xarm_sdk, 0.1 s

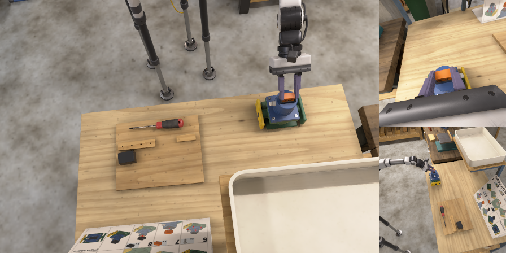R 820 127 157, 70 -28 -66, -36 -93 2, 35. Base. Camera 1072 -254 995, -34 6 -94, 43 90 -9
arm.set_servo_cartesian([820.2, 126.7, 156.9, 178.4, -48.8, -19.8])
arm.set_gripper_position(270)
base.move(0.0, 0.0, 0.0)

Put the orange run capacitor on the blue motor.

arm.set_servo_cartesian([820.2, 126.7, 154.4, 178.4, -48.7, -19.7])
arm.set_gripper_position(7)
